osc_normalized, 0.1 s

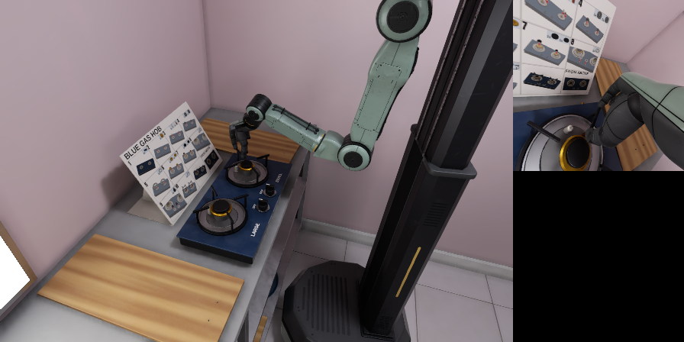R 525 -173 134, -1 2 -100, 62 -79 -2, 33, tips 20 21 149, 19 93 150, 8 54 76, -13 52 67. Base. Camera 293 899 865, 12 -79 -61, -99 -16 1

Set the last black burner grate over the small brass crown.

[-0.005, 0.004, 0.051, 0.000, 0.000, 0.000, 0.38, 0.000, -0.013, 0.000, -0.006, 0.014, 0.000, 0.000, 0.000, 0.000, 0.000, 0.000, 0.000, 0.000, 0.000, 0.000]
